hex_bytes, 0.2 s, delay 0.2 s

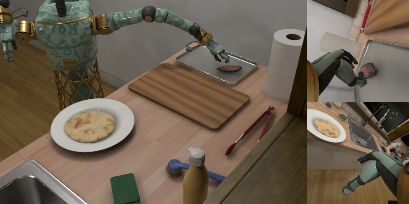R -580 645 1223, 0 100 0, 12 0 -99, 81, tips 13 -10 103, 18 89 104, 3 90 105. L 287 812 1379, 49 87 1, -54 30 79, 17, tips 14 -19 90, 14 -60 91, 5 -37 62. Camera 855, -2 60 80, 100 4 0

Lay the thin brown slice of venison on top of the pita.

8008008008008008000008008008008008008008008008007CD7FF8367F97F77F5C9D800800800800800800800800800
